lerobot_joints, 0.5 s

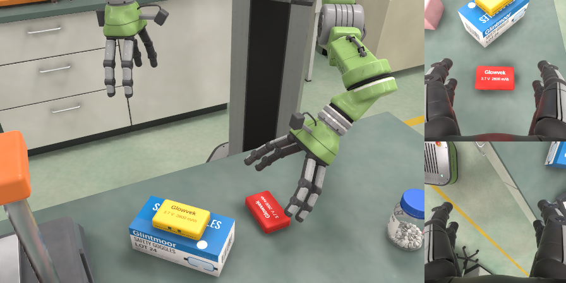R joints -7 29 47 46 109 165 104, 622 -115 210, 5 7 -100, 98 16 6, 126, tips 18 -74 147, 18 74 147, -18 74 147, -18 -74 147. L joints 16 20 30 50 66 -92 56, 701 220 78, 49 -49 -72, -70 -71 0, 126, tips 18 74 147, 18 -74 146, -18 -74 146, -18 74 147. Torso joints 722. Camera 1250 314 601, -74 -30 -61, -37 93 -1
{"right_j1.pos": -7.0, "right_j2.pos": 28.5, "right_j3.pos": 47.1, "right_j4.pos": 46.0, "right_j5.pos": 108.8, "right_j6.pos": 164.9, "right_j7.pos": 104.3, "right_grip.pos": 100, "right_thumb_x.pos": 18.4, "right_thumb_y.pos": -73.8, "right_thumb_z.pos": 146.7, "right_index_x.pos": 18.4, "right_index_y.pos": 73.6, "right_index_z.pos": 146.7, "right_middle_x.pos": -18.4, "right_middle_y.pos": 73.6, "right_middle_z.pos": 146.7, "right_ring_x.pos": -18.4, "right_ring_y.pos": -73.6, "right_ring_z.pos": 146.7, "left_j1.pos": 16.2, "left_j2.pos": 19.8, "left_j3.pos": 29.5, "left_j4.pos": 50.0, "left_j5.pos": 65.8, "left_j6.pos": -92.4, "left_j7.pos": 55.5, "left_grip.pos": 100, "left_thumb_x.pos": 18.4, "left_thumb_y.pos": 73.9, "left_thumb_z.pos": 146.9, "left_index_x.pos": 18.4, "left_index_y.pos": -73.8, "left_index_z.pos": 146.2, "left_middle_x.pos": -18.4, "left_middle_y.pos": -74.0, "left_middle_z.pos": 146.5, "left_ring_x.pos": -18.4, "left_ring_y.pos": 74.1, "left_ring_z.pos": 146.7, "t1.pos": 722.3}

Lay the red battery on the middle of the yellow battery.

{"right_j1.pos": -7.0, "right_j2.pos": 28.5, "right_j3.pos": 47.0, "right_j4.pos": 46.0, "right_j5.pos": 108.8, "right_j6.pos": 164.8, "right_j7.pos": 104.3, "right_grip.pos": 100, "right_thumb_x.pos": 18.4, "right_thumb_y.pos": -73.8, "right_thumb_z.pos": 146.7, "right_index_x.pos": 18.4, "right_index_y.pos": 73.6, "right_index_z.pos": 146.7, "right_middle_x.pos": -18.4, "right_middle_y.pos": 73.6, "right_middle_z.pos": 146.7, "right_ring_x.pos": -18.4, "right_ring_y.pos": -73.6, "right_ring_z.pos": 146.7, "left_j1.pos": 14.8, "left_j2.pos": 22.9, "left_j3.pos": 25.3, "left_j4.pos": 46.6, "left_j5.pos": 63.7, "left_j6.pos": -86.7, "left_j7.pos": 51.6, "left_grip.pos": 85, "left_thumb_x.pos": 18.4, "left_thumb_y.pos": 61.7, "left_thumb_z.pos": 147.1, "left_index_x.pos": 18.4, "left_index_y.pos": -60.5, "left_index_z.pos": 146.4, "left_middle_x.pos": -18.4, "left_middle_y.pos": -60.7, "left_middle_z.pos": 146.7, "left_ring_x.pos": -18.4, "left_ring_y.pos": 61.8, "left_ring_z.pos": 146.9, "t1.pos": 722.2}
